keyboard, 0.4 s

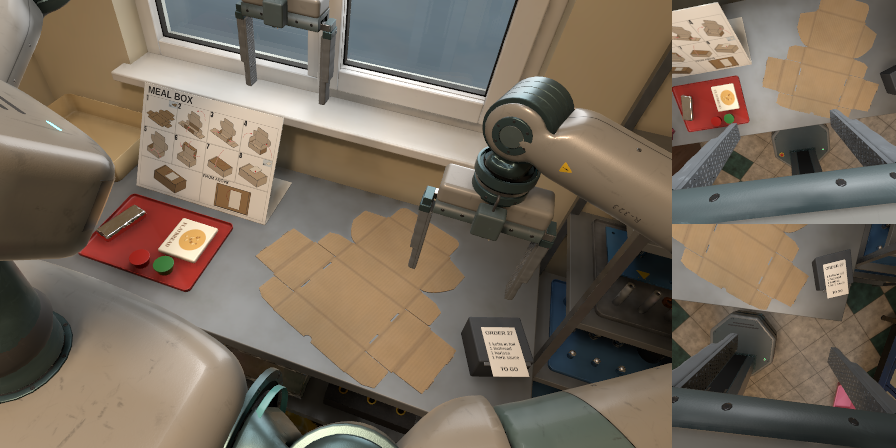R 207 521 395, -1 100 0, 94 1 -35, 128. L -63 434 725, -1 100 0, 94 0 -35, 128. Base. Camera 968, 4 73 68, 100 -5 0

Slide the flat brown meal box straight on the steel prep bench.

R> a3 r1 w1 L> a4 w1 B 0 1 0.1
